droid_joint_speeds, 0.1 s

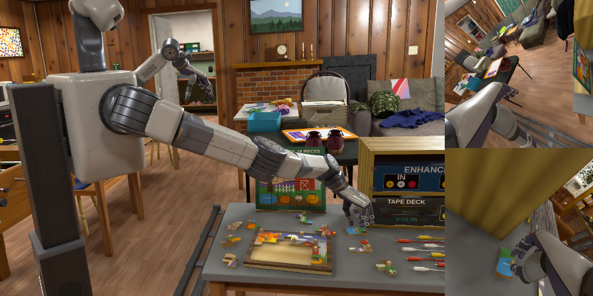R joints 61 19 -69 33 28 -59 77, 740 -341 44, 0 0 -100, 66 -75 0, 17, tips 15 31 124, 24 63 125, 7 63 125, -10 40 66, -21 39 60. L joints 75 57 -44 110 66 -98 40, 551 296 446, 0 0 -100, -100 0 0, 96, tips 15 12 123, 21 -106 124, 4 -106 125, -13 -107 122, -28 -104 102. Torso joints 754. Base. Camera -242 -1014 611, 55 80 -25, 82 -57 -6

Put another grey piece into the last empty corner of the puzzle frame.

[-0.01, -0.04, 0.00, -0.09, 0.00, 0.06, -0.01, 0.82, 0.000, 0.000, 0.000, 0.000, 0.000, 0.000, 0.000, 0.000, 0.000, 0.000, 0.000, 0.000, 0.000, 0.000, 0.000, 0.00, 0.00, 0.00, 0.00, 0.00, 0.00, 0.00, 0.00, 0.000, 0.000, 0.000, 0.000, 0.000, 0.000, 0.000, 0.000, 0.000, 0.000, 0.000, 0.000, 0.000, 0.000, 0.000, 0.000, 0.000, 0.000, 0.00]
